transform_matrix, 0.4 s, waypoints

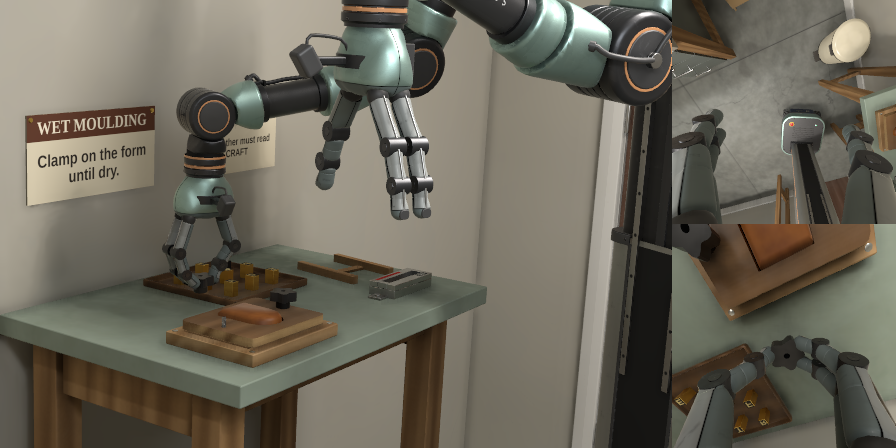R 466 -373 61, 0 -1 -100, 100 7 0, 19, tips 0 -17 145, 12 18 146, -12 19 146. L 569 214 295, 0 0 -100, 0 -100 0, 126, tips 0 75 145, 12 -74 147, -12 -74 147. Base. Camera 1120 1073 469, -51 -84 -20, -86 51 5
right matrix: -0.071 0.997 -0.004 0.466 0.997 0.071 -0.007 -0.373 -0.007 -0.004 -1.000 0.061; gripper: 0.019; thumb: 0.000 -0.017 0.145; index: 0.012 0.018 0.146; middle: -0.012 0.019 0.146
left matrix: 1.000 0.000 -0.002 0.569 0.000 -1.000 0.001 0.214 -0.002 -0.001 -1.000 0.295; gripper: 0.126; thumb: 0.000 0.075 0.145; index: 0.012 -0.074 0.147; middle: -0.012 -0.074 0.147
base: 0.000 0.000 0.000

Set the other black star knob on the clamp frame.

right matrix: -0.486 0.874 0.002 0.476 0.874 0.486 -0.006 -0.335 -0.006 -0.001 -1.000 0.096; gripper: 0.004; thumb: 0.000 0.005 0.134; index: 0.012 -0.001 0.139; middle: -0.012 0.002 0.140
left matrix: 1.000 0.000 -0.001 0.569 0.000 -1.000 0.001 0.214 -0.001 -0.001 -1.000 0.295
